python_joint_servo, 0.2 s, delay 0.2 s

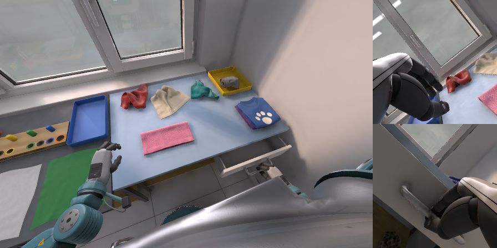R joints -22 58 -52 76 -105 -68 168, 223 -440 625, 59 0 -80, 80 0 59, 0, tips 16 42 123, 20 51 124, 5 49 123. L joints 15 50 -60 134 -45 -58 85, 426 140 847, 61 -18 -77, -77 10 -63, 20, tips 15 -29 124, 21 -64 125, 4 -64 125. Torso joints 263. Base. Head -20 54. Camera 154 -25 1307, 55 -20 -81, -34 -94 0
right.servo_j([-0.376, 1.008, -0.908, 1.321, -1.826, -1.178, 2.926])
right.gripper.move(0.000)
right.move_thumb(0.016, 0.042, 0.123)
right.move_index(0.020, 0.051, 0.124)
right.move_middle(0.005, 0.049, 0.123)
left.servo_j([0.268, 0.873, -1.039, 2.343, -0.788, -1.009, 1.488])
left.gripper.move(0.020)
left.move_thumb(0.015, -0.029, 0.124)
left.move_index(0.021, -0.064, 0.125)
left.move_middle(0.004, -0.064, 0.125)
torso.move(0.263)
base.move(0.000, 0.000, 0.000)
head.move(-0.351, 0.951)

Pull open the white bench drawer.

right.servo_j([-0.462, 1.037, -0.924, 1.362, -1.801, -1.211, 2.903])
right.move_thumb(0.018, 0.065, 0.111)
right.move_index(0.020, 0.035, 0.116)
right.move_middle(0.005, 0.043, 0.121)
left.servo_j([0.267, 0.874, -1.039, 2.344, -0.790, -1.009, 1.490])
left.gripper.move(0.021)
left.move_thumb(0.015, -0.029, 0.125)
left.move_middle(0.004, -0.065, 0.125)
